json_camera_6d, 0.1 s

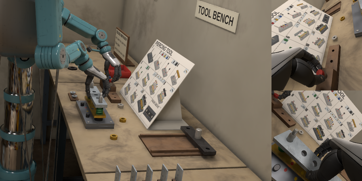R -173 18 1825, -11 95 28, 95 2 32, 44, tips 16 17 124, 24 76 125, 6 76 125. L -127 -59 2155, -12 94 31, -87 -24 42, 15, tips 15 -32 125, 24 -62 125, 6 -63 125. Base. Camera 1520, 12 -94 -31
{"right": {"position": [-0.173, 0.018, 1.825], "rotation": [-0.301, -0.299, 0.906, 0.947, 0.017, 0.320], "gripper": 0.044, "thumb": [0.016, 0.017, 0.124], "index": [0.024, 0.076, 0.125], "middle": [0.006, 0.076, 0.125]}, "left": {"position": [-0.127, -0.059, 2.155], "rotation": [-0.473, 0.217, -0.854, -0.873, -0.245, 0.421], "gripper": 0.015, "thumb": [0.015, -0.032, 0.125], "index": [0.024, -0.062, 0.125], "middle": [0.006, -0.063, 0.125]}, "base": [0.000, 0.000, 0.000]}

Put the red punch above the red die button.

{"right": {"position": [-0.173, 0.020, 1.825], "rotation": [-0.302, -0.298, 0.906, 0.947, 0.019, 0.321], "gripper": 0.031, "thumb": [0.016, 0.019, 0.124], "index": [0.024, 0.075, 0.125], "middle": [0.006, 0.075, 0.125]}, "left": {"position": [-0.127, -0.060, 2.155], "rotation": [-0.473, 0.217, -0.854, -0.873, -0.244, 0.421], "gripper": 0.000, "thumb": [0.016, -0.041, 0.122], "index": [0.023, -0.056, 0.124], "middle": [0.006, -0.058, 0.123]}, "base": [0.000, 0.000, 0.000]}
